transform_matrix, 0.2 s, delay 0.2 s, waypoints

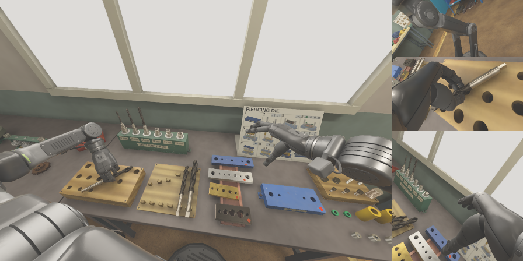R 419 -51 303, 18 45 -88, 66 60 44, 96, tips 15 -12 123, 21 106 124, 4 106 125, -13 107 122, -28 104 102. L 221 520 65, 0 0 -100, 52 85 0, 11, tips 15 -33 124, 24 -59 126, 7 -60 125, -10 -41 57, -22 -41 52. Base. Head 21 41. Camera 70 33 626, 70 28 -66, 36 -93 0
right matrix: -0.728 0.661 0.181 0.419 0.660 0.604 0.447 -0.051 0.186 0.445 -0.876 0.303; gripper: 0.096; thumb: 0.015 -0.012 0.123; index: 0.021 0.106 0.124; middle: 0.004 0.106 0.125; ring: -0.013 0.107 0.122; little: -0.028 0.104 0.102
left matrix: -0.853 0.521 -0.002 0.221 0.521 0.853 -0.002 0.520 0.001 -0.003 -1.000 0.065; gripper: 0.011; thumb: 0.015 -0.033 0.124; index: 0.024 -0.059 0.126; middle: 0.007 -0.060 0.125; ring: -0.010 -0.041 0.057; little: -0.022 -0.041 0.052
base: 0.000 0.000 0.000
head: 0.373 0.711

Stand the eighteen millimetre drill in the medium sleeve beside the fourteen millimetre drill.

right matrix: -0.728 0.662 0.180 0.418 0.660 0.604 0.447 -0.051 0.187 0.444 -0.876 0.303
left matrix: -0.855 0.518 0.002 0.223 0.518 0.855 -0.004 0.519 -0.004 -0.002 -1.000 0.087; gripper: 0.000; thumb: 0.017 -0.056 0.116; index: 0.022 -0.048 0.122; middle: 0.006 -0.049 0.120; ring: -0.010 -0.042 0.056; little: -0.021 -0.041 0.053
head: 0.375 0.711
